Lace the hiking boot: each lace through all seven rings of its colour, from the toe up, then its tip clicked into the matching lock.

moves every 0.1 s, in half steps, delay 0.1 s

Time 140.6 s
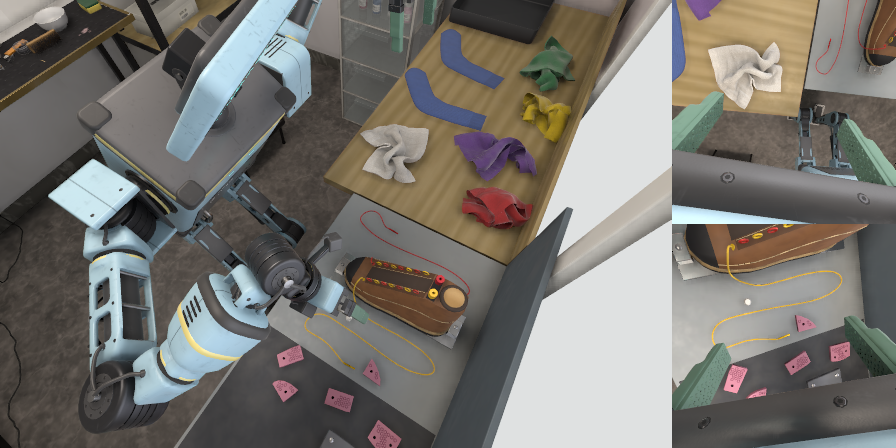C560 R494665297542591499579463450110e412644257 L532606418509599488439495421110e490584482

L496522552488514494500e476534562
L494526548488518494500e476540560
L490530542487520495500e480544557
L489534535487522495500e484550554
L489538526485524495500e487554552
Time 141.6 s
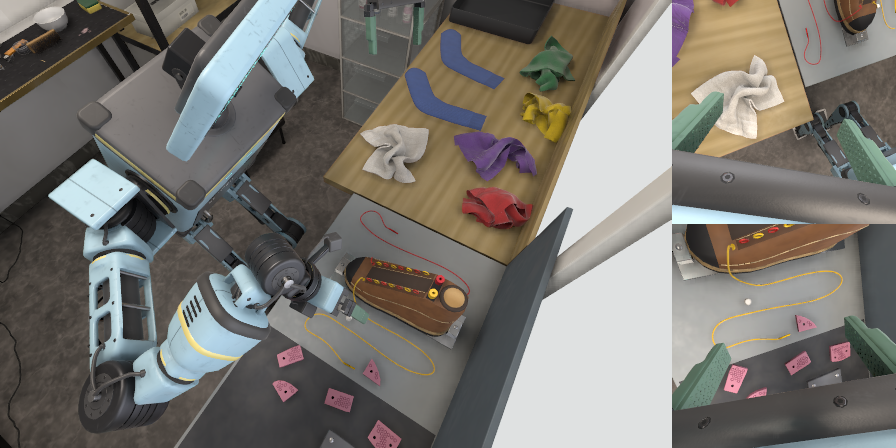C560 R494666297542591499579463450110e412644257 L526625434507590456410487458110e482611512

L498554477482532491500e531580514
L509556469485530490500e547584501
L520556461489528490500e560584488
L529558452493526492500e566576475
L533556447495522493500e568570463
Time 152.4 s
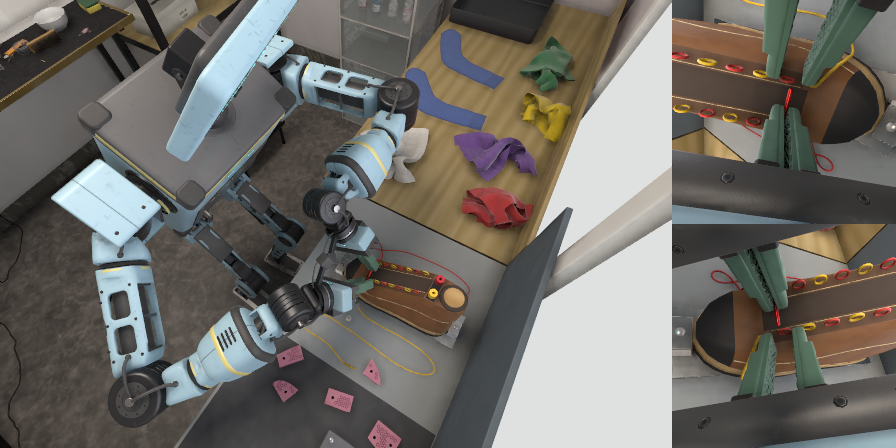C560 R510694319573554543569442457018e402676260 L514694329550581470431559543003e528644409

L505500498
hold
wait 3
L498500499
R503502499 L497500496
R504502497501500498500 L496500491
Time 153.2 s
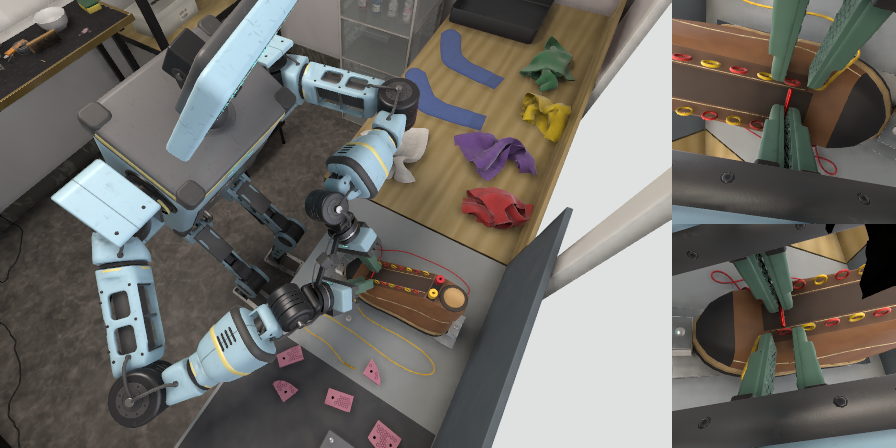C560 R510694319573554543569442457018e402676260 L515694328551580469431559542003e528644410

R504502496 L492500485502500501500
L492500485
R504502496500502500500 L492500485e491494482
L495500488e495494488
L497500492e496496491
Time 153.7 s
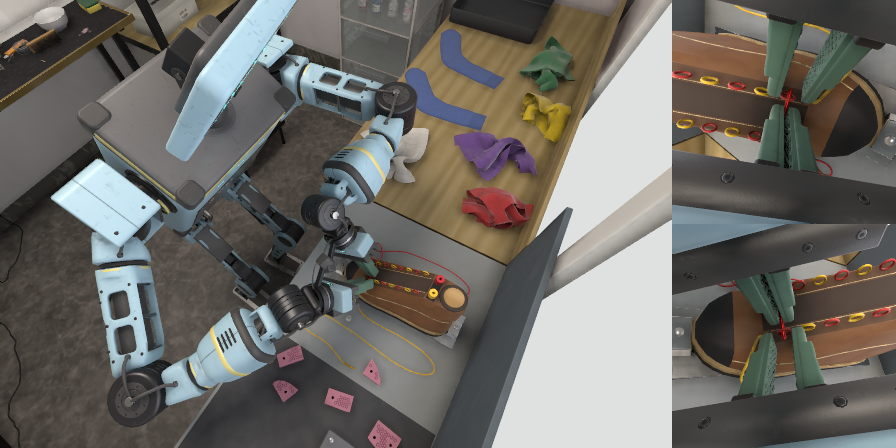C560 R510694319573553543568441457017e402676260 L513694325550581470431559543003e526644406

hold
hold
R504502496500502500483
hold
hold
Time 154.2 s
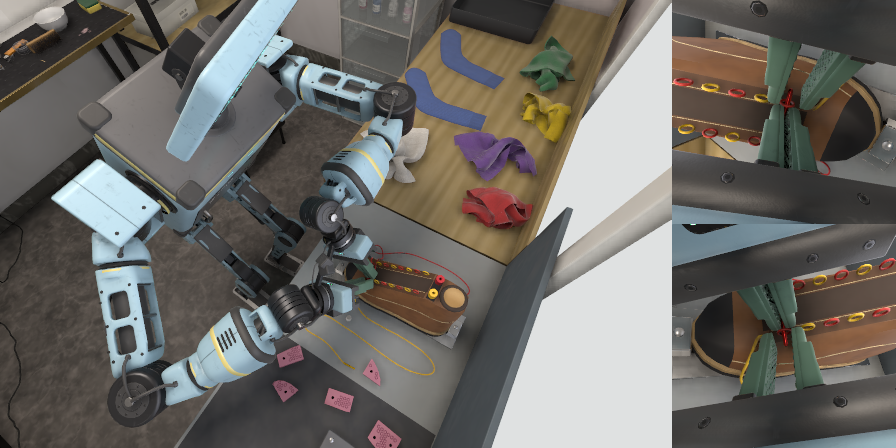C560 R510694318573553543568441456010e402676260 L512694324550581470431559543003e526643405

hold
L500500500500500500514
hold
hold
hold
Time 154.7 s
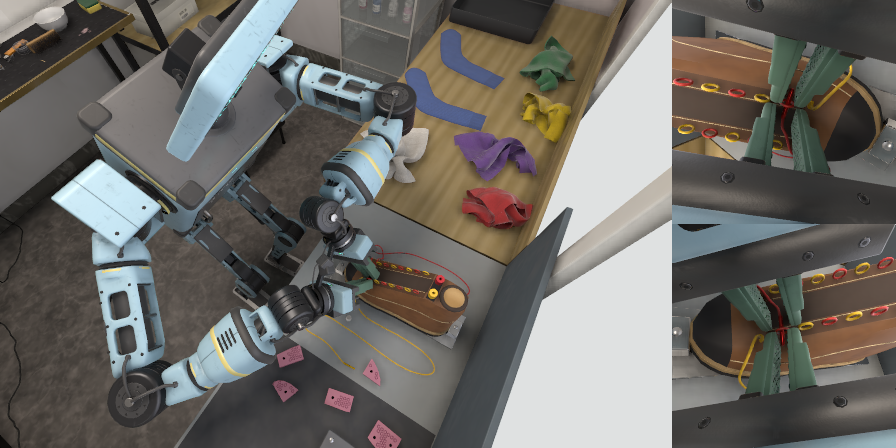C560 R510694318573553543568441456009e402676260 L512694324550581470431559543017e526643405

hold
R500504496
R496504489
R492504480 L500498500
R487502473 L496494503
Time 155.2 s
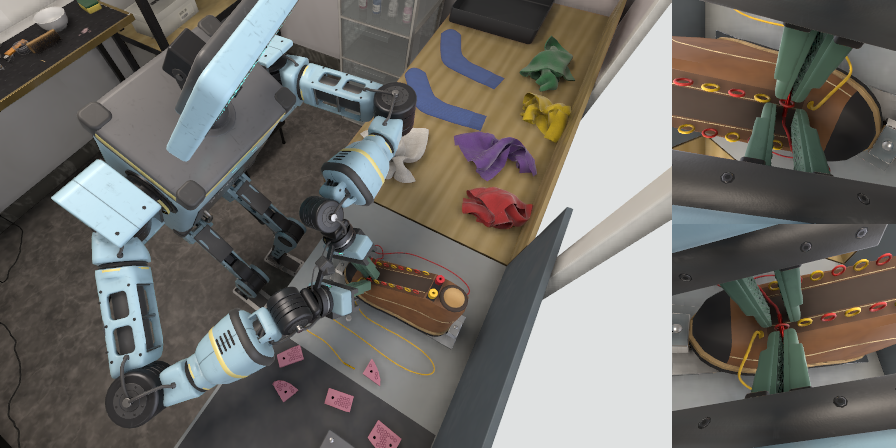C560 R509694317574552543568441456003e401676260 L512694324550581470431559543017e526643405

R481494466499502502500 L491486504
R477486457496502503500 L489482508
R469478442496504504500 L492480512496502503500
R463472427495504506500e448458483 L499482515493506505500
R460464419493506505500e444452483 L508486520489510508500
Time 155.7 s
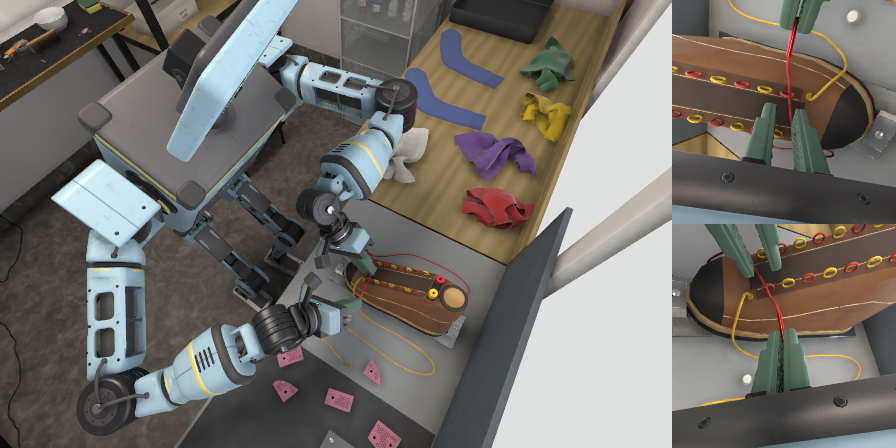C560 R503691304573556539568442456002e392672257 L510690326549581468431559542017e526642406

R459464417491506504500 L518490522484514510500
R457464416493506505500 L527494527480516512500
R459462412493506505500 L532494530478520513500
R460464415492506507500 L533494532475522514500
R461468422493506505500 L533496532476520517500
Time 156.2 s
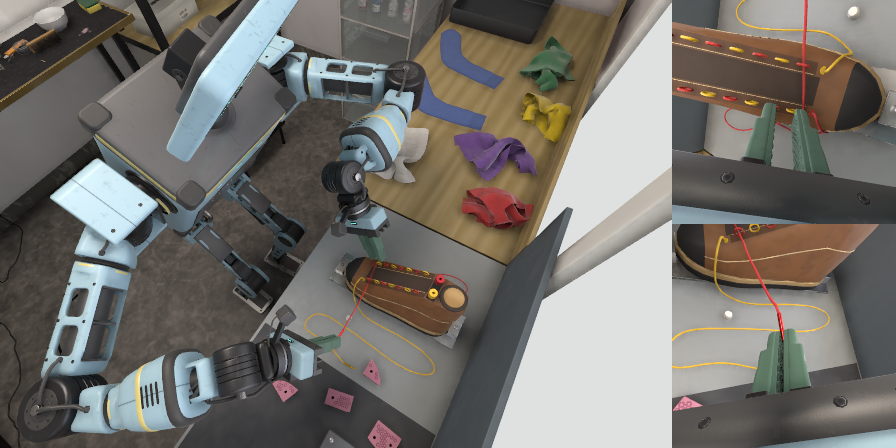C560 R491680281573561531568441456002e377661254 L517688333534578447431559543017e533645427

R467474436494504504500 L533494532477520515500
R479480453496504504500 L531494531476520512500
R496492487 L528494525478516512500
R512504517 L521496520483514512500e491502563
R527512545498500499500 L514496512489510508500e494498539
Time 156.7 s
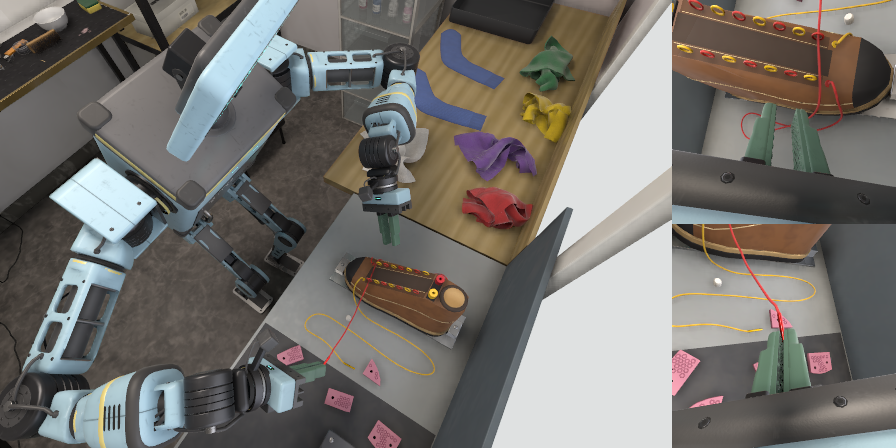C560 R485675270571565526569442456002e371656254 L525686341514568428431559542017e534652454

R539518565e542510497 L510498507494504504500
R547524580 L504500504497502501500
R551526589501502498500
R551526591
R552522591
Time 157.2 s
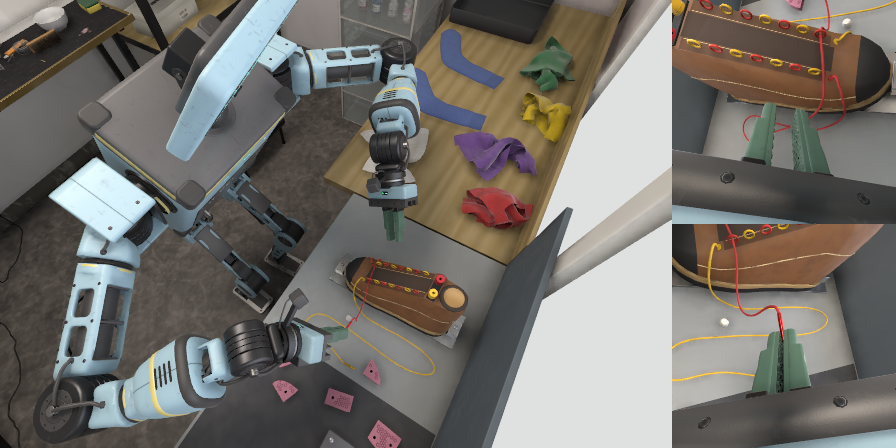C560 R497681290572565525568442456002e384661254 L527686343509565424431559542017e533652460

R554518592
R554512592498500499500e590518521 L499502497
R552506591e592512526 L496504494
R551504589e591514533 L496504489
R551502586e587514537 L495506484
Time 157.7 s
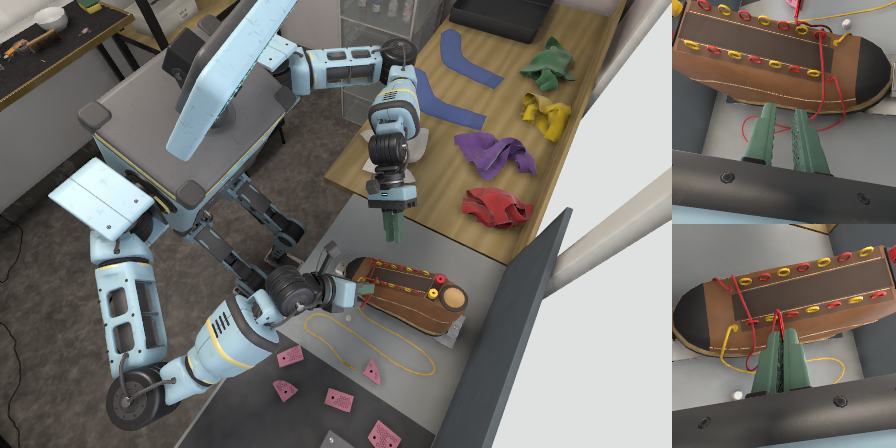C560 R512685315572565525568442456002e408667259 L526686342509565424431559542017e533652459

R544502576501502498500e578512542 L494506481
R534502557e554508532 L493506483
R523502539 L495504484
R511500519 L497504487
L497502492
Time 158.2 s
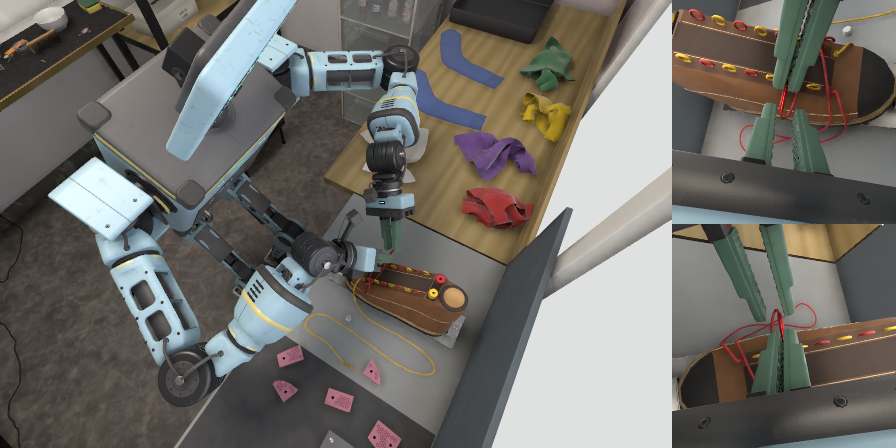C560 R521686331572565525568442456002e426669268 L525688337509565424431559542017e534653454

R500500500
hold
hold
L502498501503498499500
L502498501505496498500
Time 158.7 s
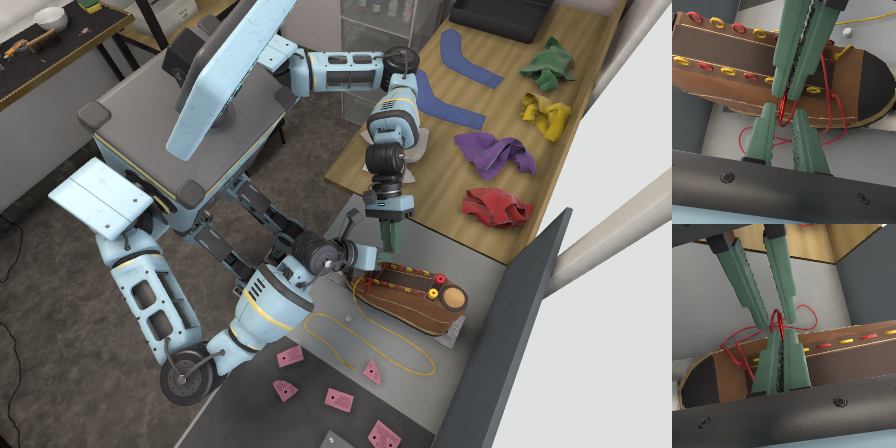C560 R522686332572565525568442456002e427670268 L525688336509565425431559542017e534653453

L502496501506496496500
L502496501504496496500
L502498501504496497500
L500500500
hold
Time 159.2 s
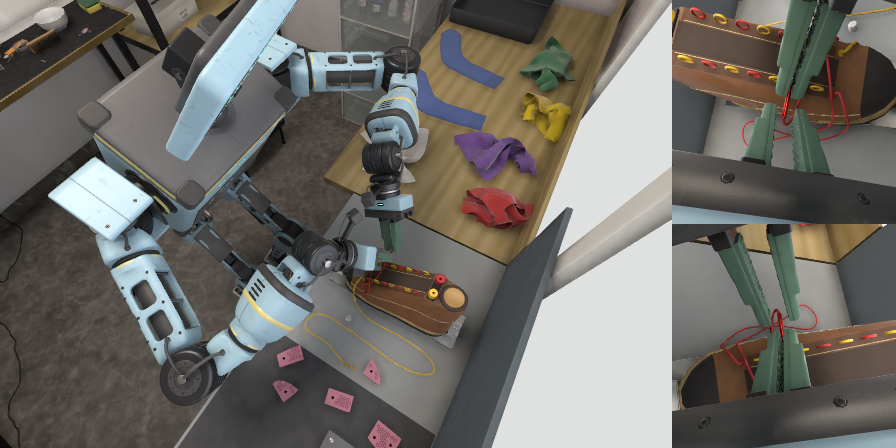C560 R522686332572565525568442456002e427670268 L525687337514568428431559542017e534652451

L500500500500500500483
hold
hold
hold
R500500500500500500515
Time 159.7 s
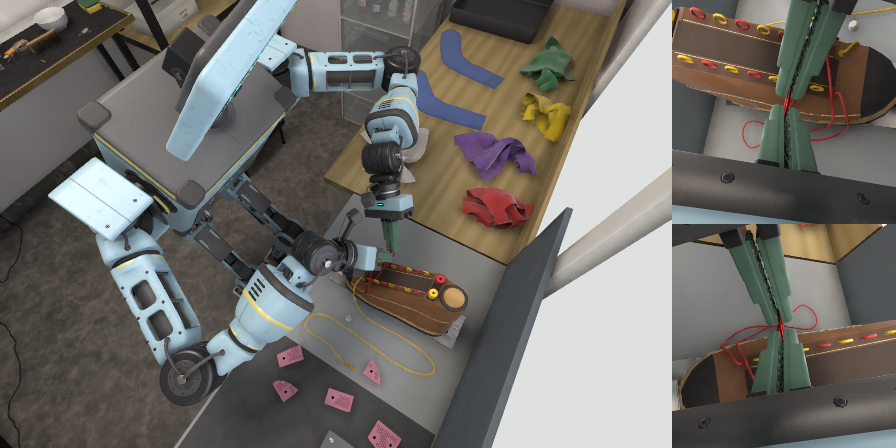C560 R522686332572565525568442456002e427670268 L525687337514568428431559542003e534652451

hold
hold
hold
hold
R499500497495502502500
R496502494491506504500 L500502500
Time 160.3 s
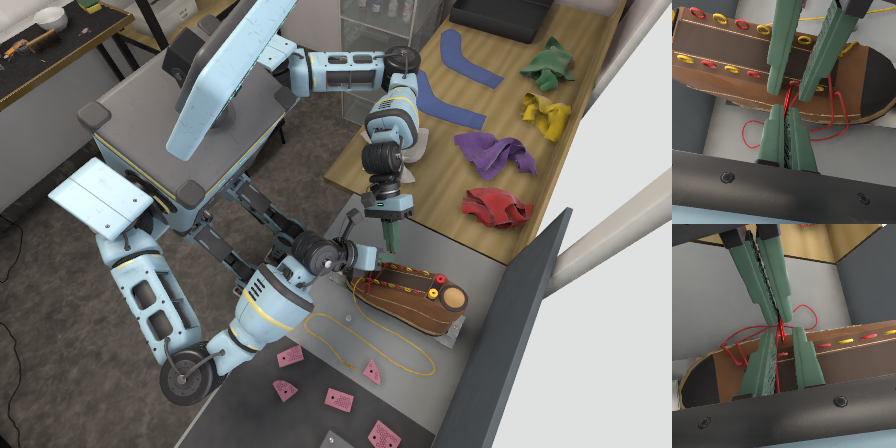C560 R522686332572565525568442456017e427670268 L525687337514568428431559542003e534652451

R491504491487512509500 L499504497499502502500
R487504487480516512500 L500508496
R486504484475520514500 L500512496496502503500
R488504485475520514500 L501518494494502504500
R490504488480516512500 L504518493494504504500
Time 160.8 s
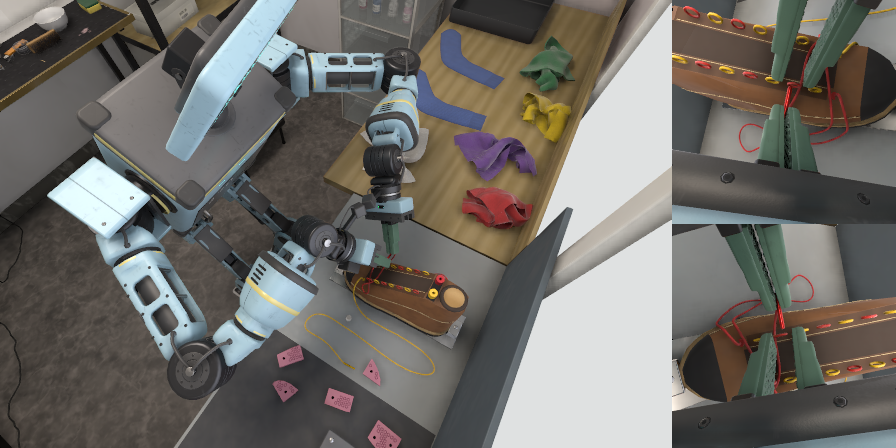C560 R519687329567574506568441456017e432665270 L525689336512567427431558543003e534653451

R494508490486512511500 L504516493496504503500
R501510489491508504500 L500512496497502501500
R507514495 L499506497
R507514495499500502500 L499502497499500502500
R506510496
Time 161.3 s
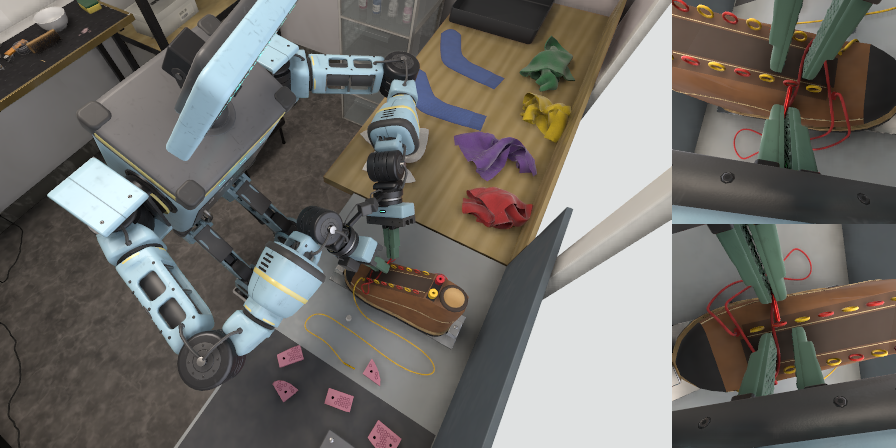C560 R519690326562578491568441457017e436663273 L525692334509565424431559542003e534656452

R503504499 L500500500
hold
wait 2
R502502501 L499500497
L496498494
R502502501501500498500 L492498489498502499500
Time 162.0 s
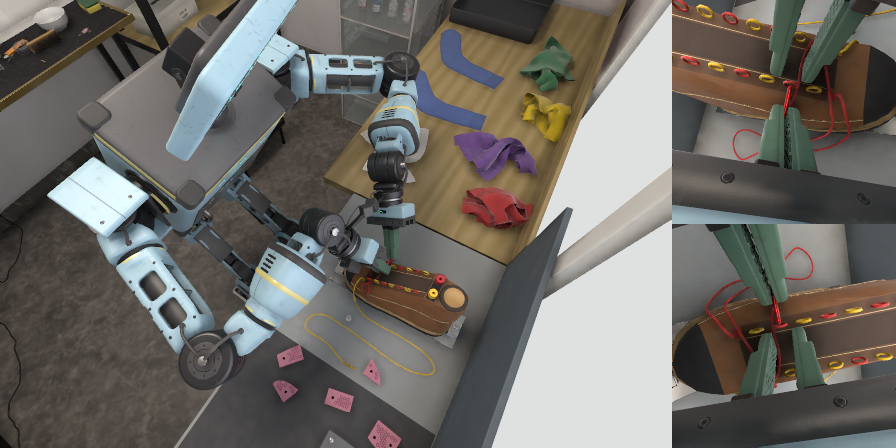C560 R519691326561579491569441457017e437663273 L525692334508565424430558542003e534656451

L489496486
L490496488
R500500500 L493498492
hold
hold
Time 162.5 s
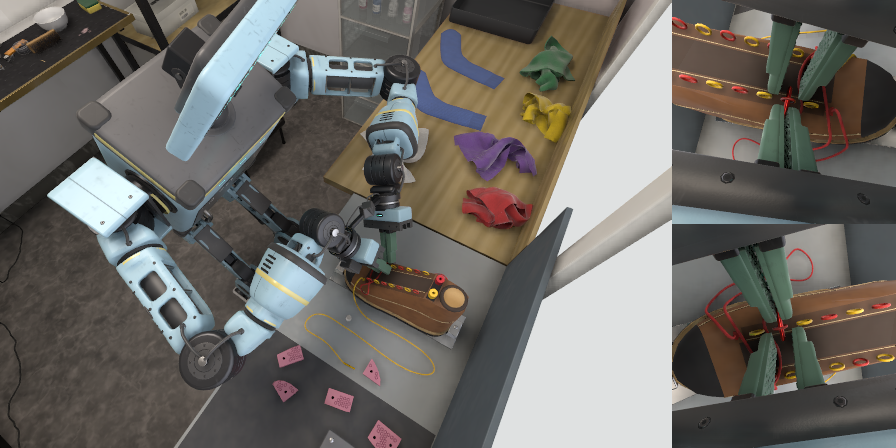C560 R519691326562578491568441457017e436664273 L523692331508564424431559542003e534657448

hold
R500500500500500500483
L500500500
hold
hold
L500500500500500500515
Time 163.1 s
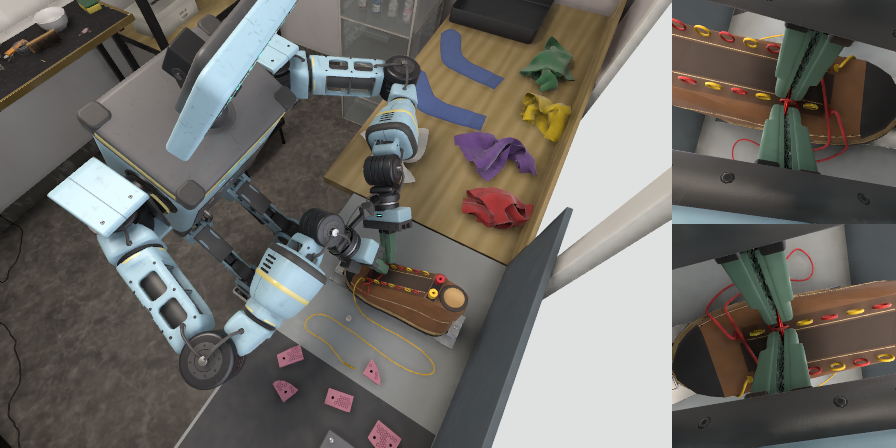C560 R519691326562578491568441457003e436664273 L523692331508564424431559542003e534657448

hold
hold
hold
R499500497 L500498500
R497500496 L497496501
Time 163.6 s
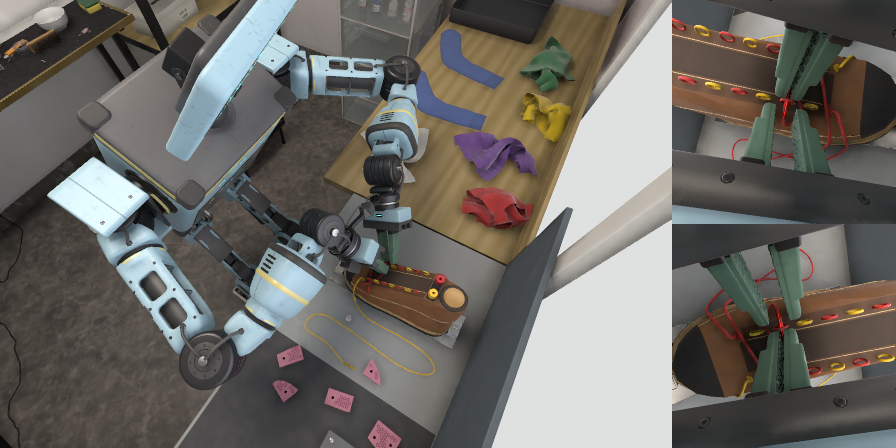C560 R519691326562578491568441457003e436664273 L523692331508564424431559542018e534657448

R495498493 L491488504
R492496489 L487480507
R488490485 L487478504
R482486482 L487484495
R482484478500502500500 L488492485497502501500
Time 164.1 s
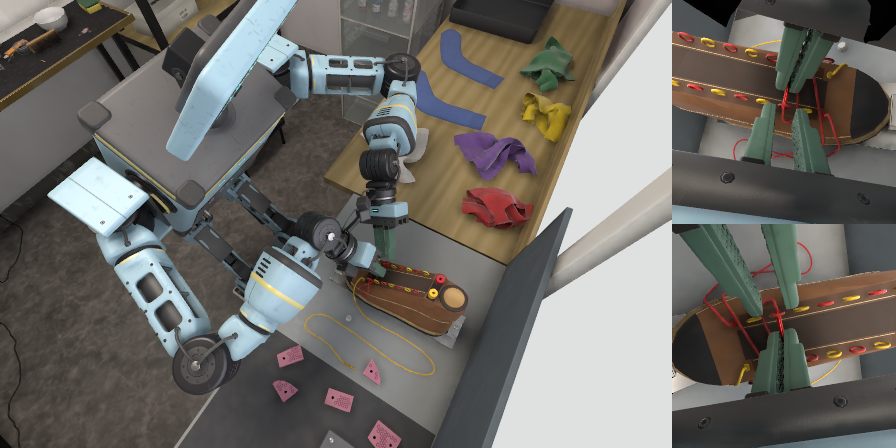C560 R517690323562578492569441457003e434663271 L520688332508564424431559542018e534655449

R484488478 L486496475496504503500
R488494480 L486500470496504503500
R492496485 L487500469496504503500
R496498491 L491502473496502503500e501500480
L497506480496502503500
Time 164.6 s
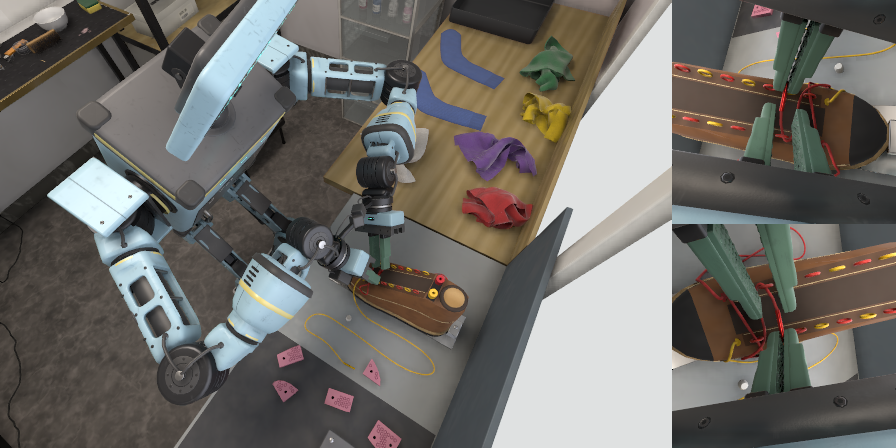C560 R514687318562578491568441456003e429662268 L517687325504562422431559543018e534656443

R498500499 L503508490
L504508496
hold
L501502498
hold
hold
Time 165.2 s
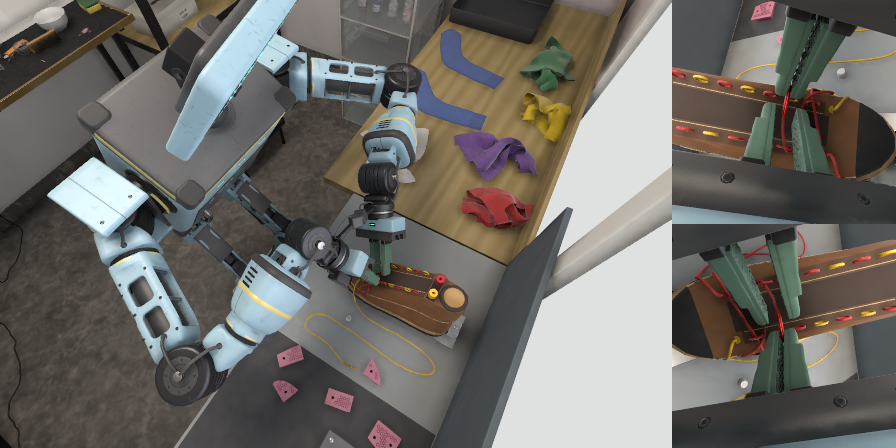C560 R513687318562578491568441456003e429662267 L517689323503561421431558542018e534657441

hold
L499500502500500500482
hold
L500500500
hold
R502500501500500500515
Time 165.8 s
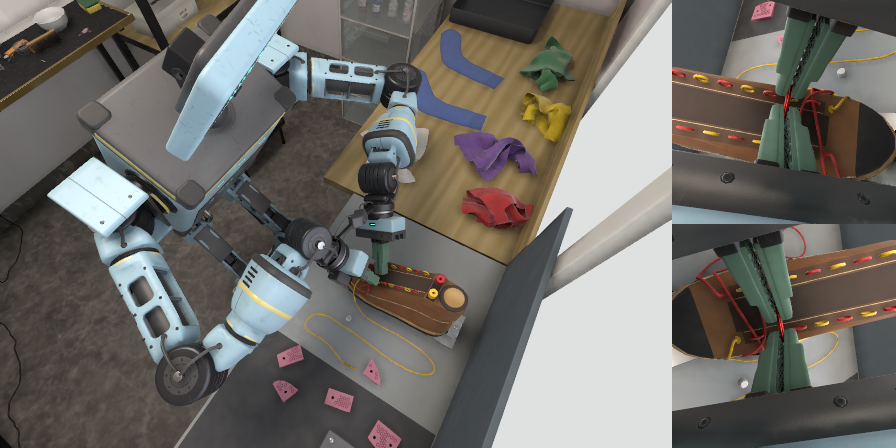C560 R513687318562578491568441456003e429662267 L517689323503561421431558542003e534657441

hold
R500500500
hold
R500500500503498499500
R501500498505496498500 L500500500501500498500
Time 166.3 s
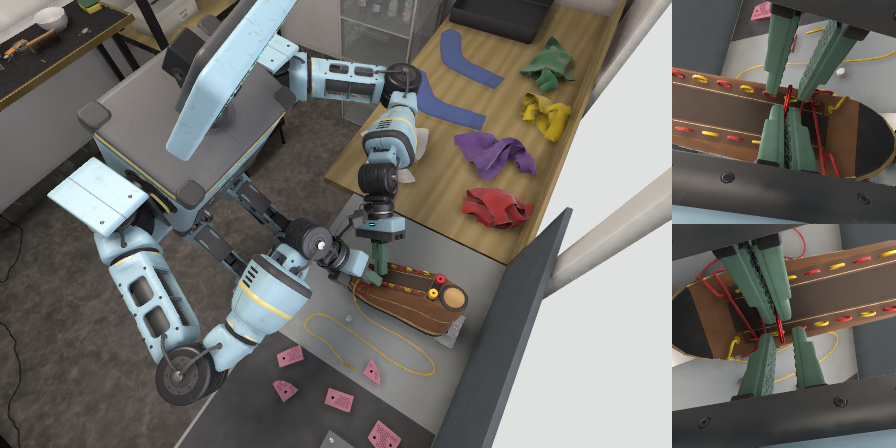C560 R513687318562578492568441456018e429662267 L517689323503561421431558542003e534657441

R503500495510492494500 L502498501504496496500
R505498491516486490500 L504496502510492494500
R505498489522482488500 L506494501515488492500
R507498490522480487500e451514477 L508492502520482488500
R507498490522480487500 L507492504523480485500
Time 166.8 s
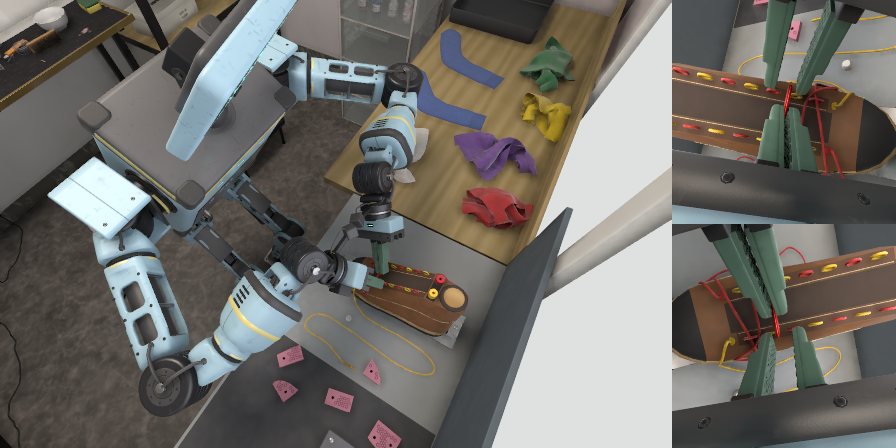C560 R515687316568573509569442456018e421665264 L518688323512567427431559543003e534654438

R507498490520482488500 L507490504525480486500
R508502493516488490500 L510490503522480487500
R508508493510492494500 L510494503521482486500
R508510493506496496500 L511500501517486488500
R507510495 L510506498513490493500
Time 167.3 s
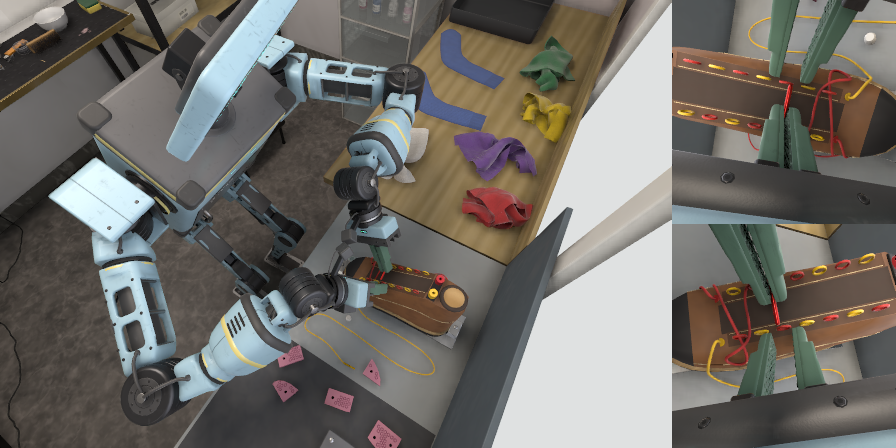C560 R516687314572564527569442457018e412669261 L520686324532577445431559542003e533646425

R505508498500500500500 L508508497506494496500
L505506498
L503504499
hold
hold
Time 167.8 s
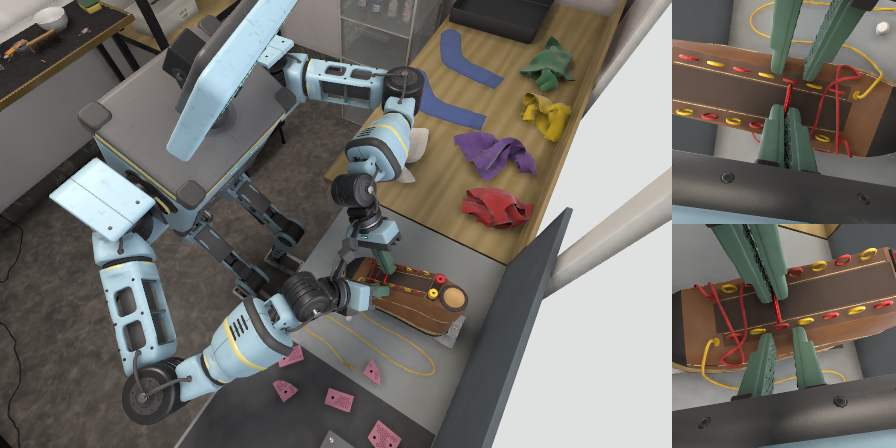C560 R518688313572563528568442456018e412670261 L522687323537579451431559542003e532645421

hold
L500502496
R500498500500498500500 L498502490
L494502486
L489502481
L491504482e493494478
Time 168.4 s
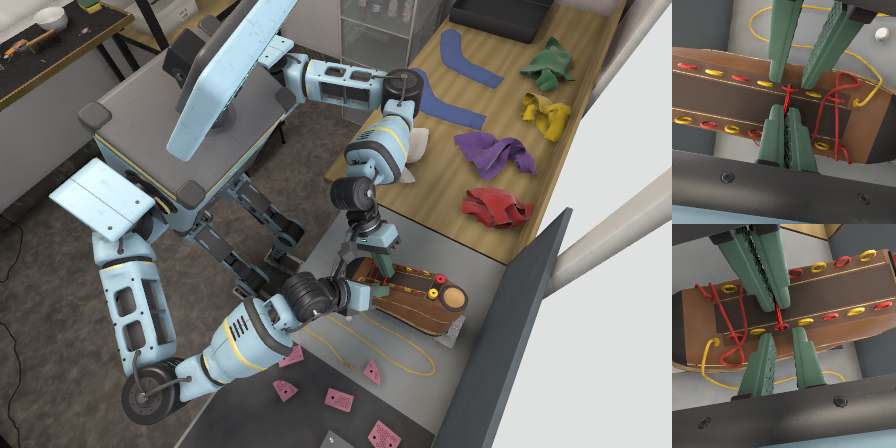C560 R518688313572563529569442457018e412669261 L521688321537579451431559542003e532645419

L497502487
L498500495
hold
R500500500500500500482
hold
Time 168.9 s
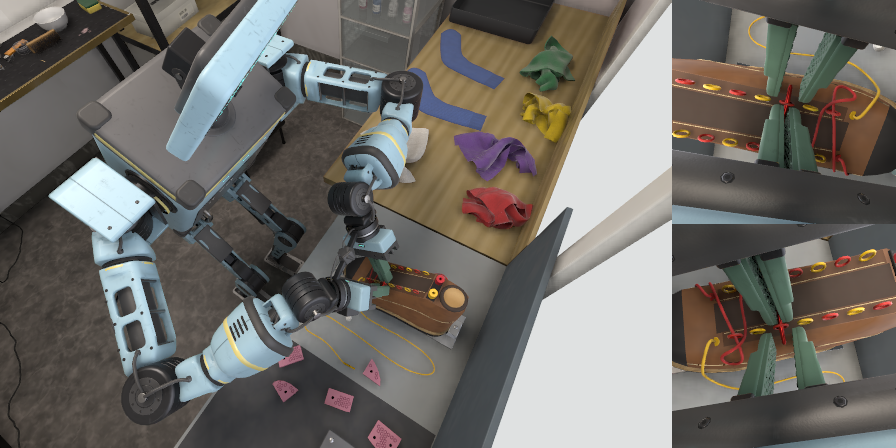C560 R518688313572563529569442457018e412669261 L520688319537579451431559542003e531644416

hold
hold
L500500500500500500514
hold
hold
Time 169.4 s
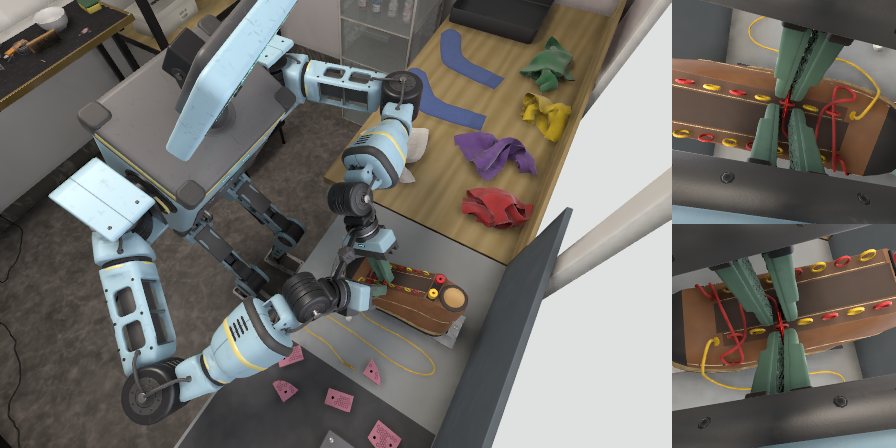C560 R518688313572563529569442457003e412669261 L520688319537579451431559542017e531644416

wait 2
R497500496
R496502491
R491504482 L499498502
R488504474 L496494503
R484498465497502501500 L491486504
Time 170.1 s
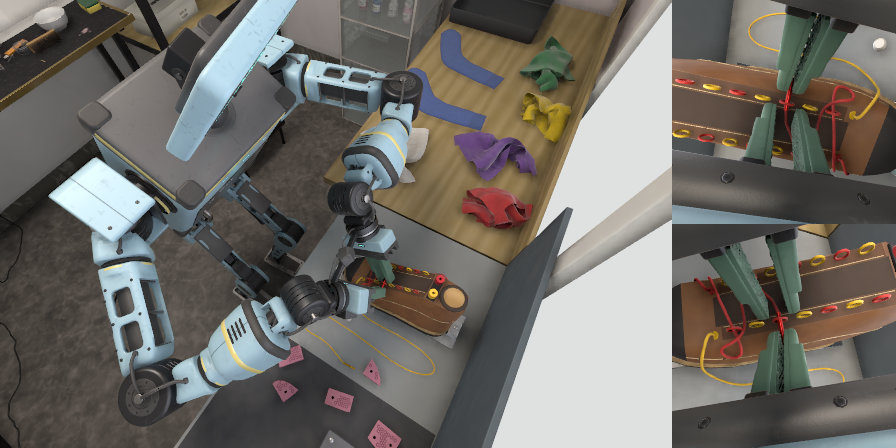C560 R517688312572563529569442457003e410669260 L520688319537579451431559542017e531644416

R478490455494506504500 L487480507
R466478443490508506500 L492480512499502502500
R460468428487510509500 L497482514496504503500
R457464422486512511500 L507486517494506504500
R455462417484514510500 L517490520491508504500
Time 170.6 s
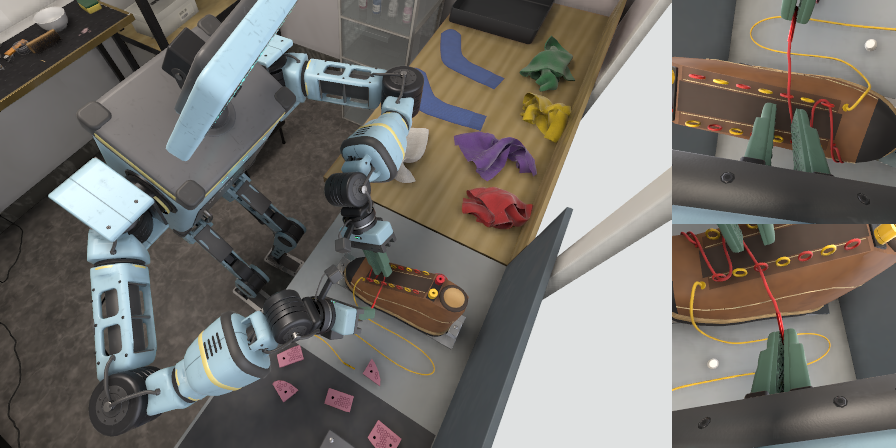C560 R509684297571568520569441457003e401664256 L518683321536578449431559543017e531643419

R453462416484514510500e455458486 L525494526487510507500
R454460418484514510500e461456489 L529494531486512511500
R453462420485514512500 L536494536483514512500
R456466424486512511500 L539494538481516511500
R465470435487510507500 L537494534481516511500
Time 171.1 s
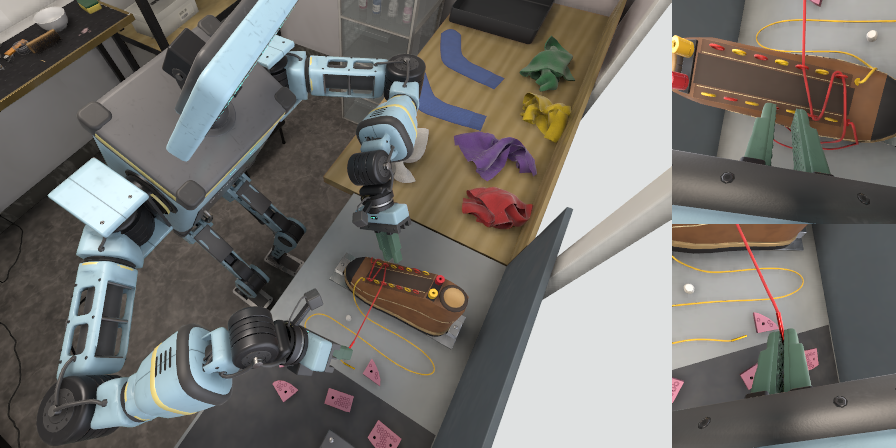C560 R496674275565576501569442457003e389654253 L525681329524574437431559542017e535647437

R477480457490508506500 L530494529484514510500
R496492487 L526496524489510508500
R512502517 L520498519490508506500
R528512546 L512498513
R541518565 L507498508496502503500e498494517
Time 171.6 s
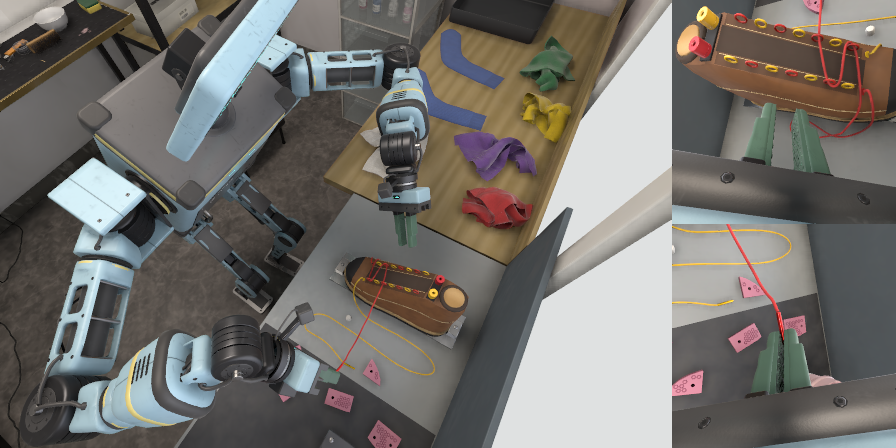C560 R492670267561579492569442457003e388651253 L533680337510566425431559542017e534651454

R547524580 L504498502e499494506
R551528586
R555526591498500499500
R555524591e588506526
R554518592
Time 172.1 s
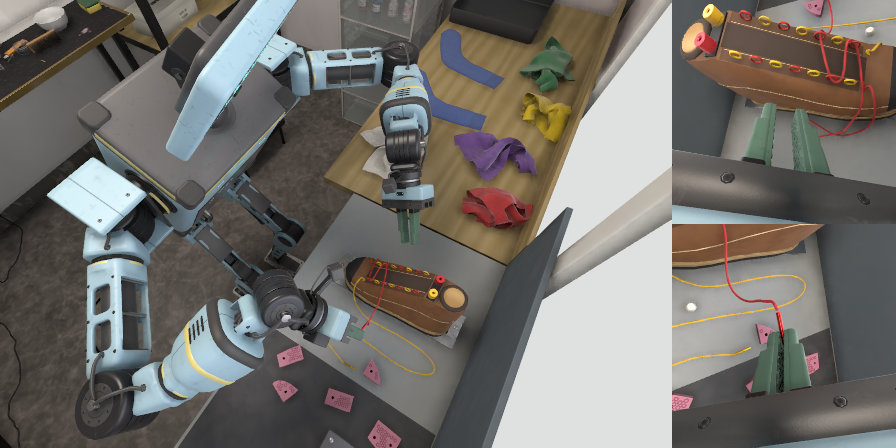C560 R505676288561579492569442457003e407655256 L534679337509565424431559542017e534651456

R554512592501500498500 L498500499
R555506591 L498502495
R555504591 L496504489
R551502584 L495506484
R545502574 L494506481
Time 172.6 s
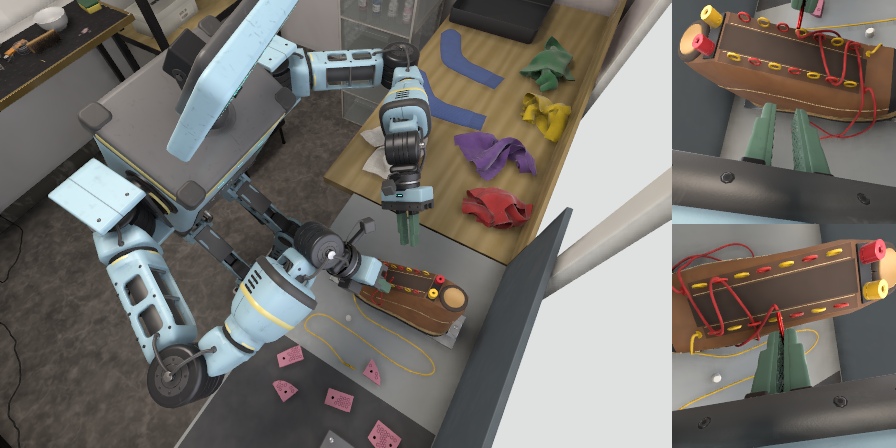C560 R520680313561579492569442457003e432656268 L533680336509565424431559542017e534651454

R535502556499500497500 L494506481
R521502538e530492529 L495506484
R511502519 L495504488
R504500506 L498502495
L499502497
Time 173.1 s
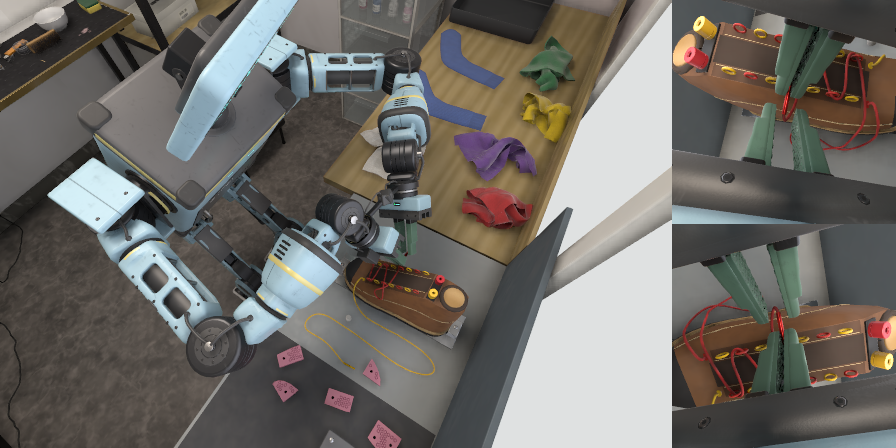C560 R528680327562578491569441457003e443655277 L532681332509565424431559542017e534652450

hold
hold
hold
R500500500 L500500500500500500483
hold
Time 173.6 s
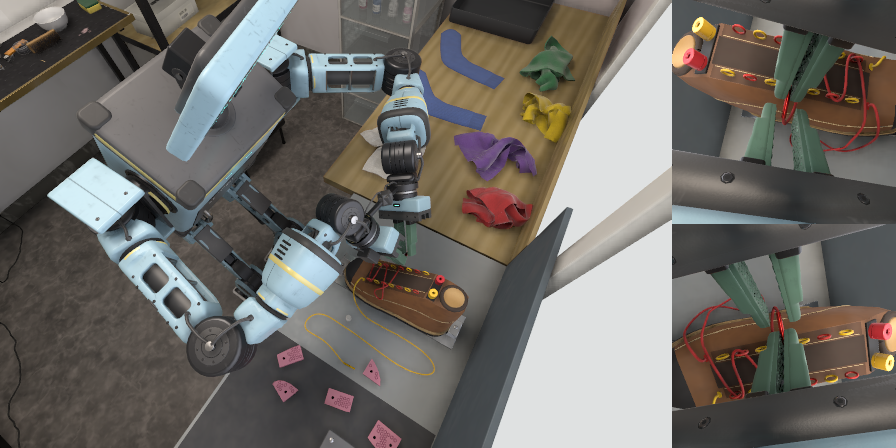C560 R528680327562578492569441457003e443655277 L532681331509565424431559542016e534652449

hold
hold
R500500500500500500515
hold
hold
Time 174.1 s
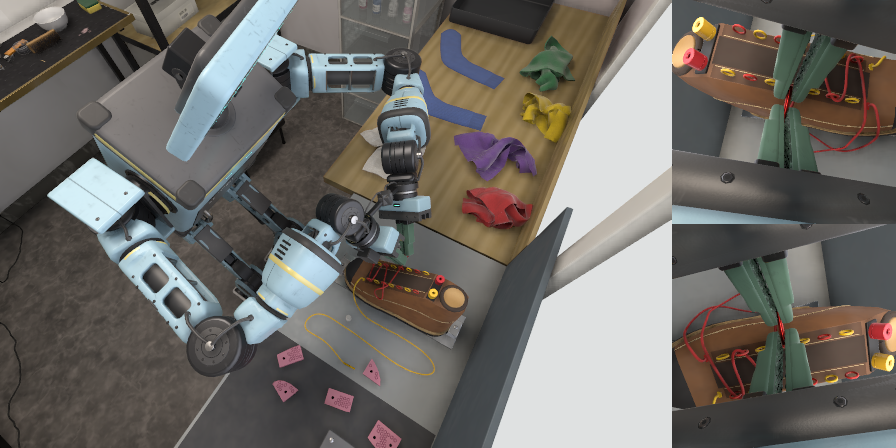C560 R528680327562578492569441457013e443655277 L532681331509565424431559542003e534652449

hold
R499500497
R495502493
R490504488 L502502501
R485506481 L503506499
R486506479501500503500 L502510496
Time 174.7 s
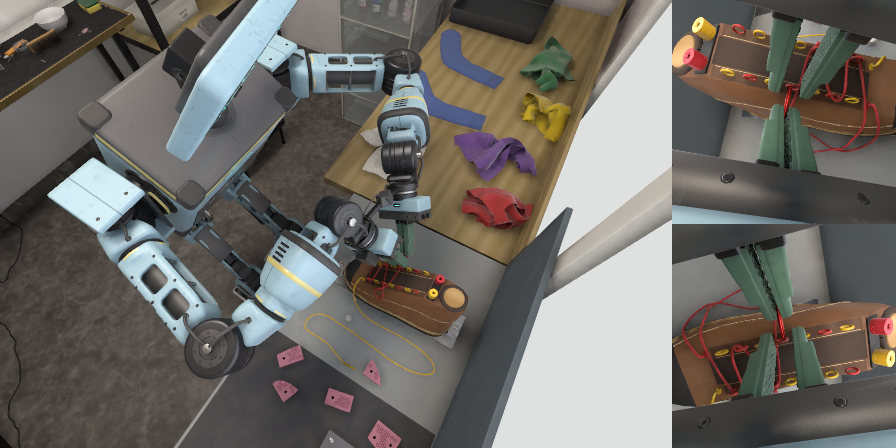C560 R528680326562578491569441457018e442655276 L532681331509565424431559542003e534652449

R491508482 L503514495501500498500
R499512488 L505516494
R506514492 L505516494
R507512495 L503512495
R505508498 L502508496
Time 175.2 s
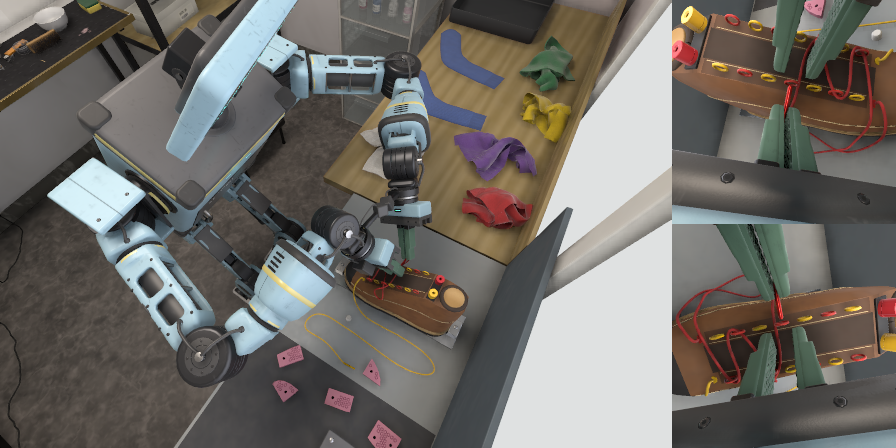C560 R526683322561579492569442457018e439657274 L533685330509565425431559542003e534654448

R503504499 L501504498503498499500
hold
R500502500 L500500500500500500500
hold
R500500500
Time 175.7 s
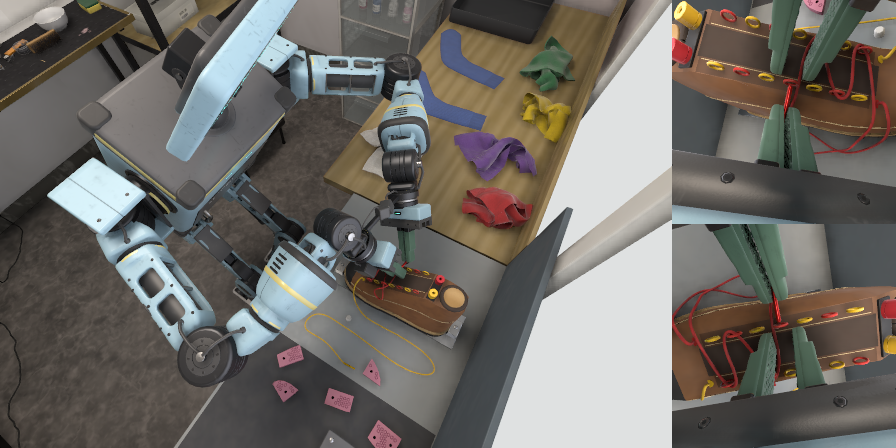C560 R527684321561579492569442457018e439658274 L533686330510566425431559543003e534654447

L499498497
R502500501 L497498496
L493496492
L489496486
L489496486
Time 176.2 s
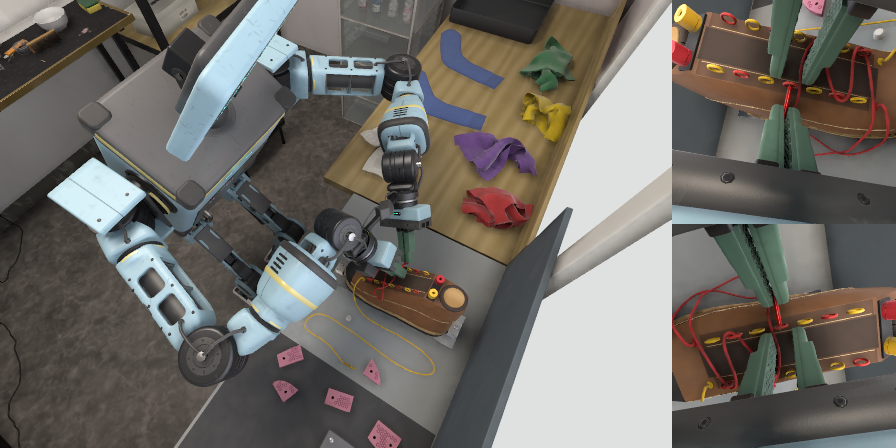C560 R527684321561579492569442457018e439658274 L532686329510566425431559543003e534654446

R500500500501502498500 L492498489
L496498494
R500500500500500500500
hold
hold
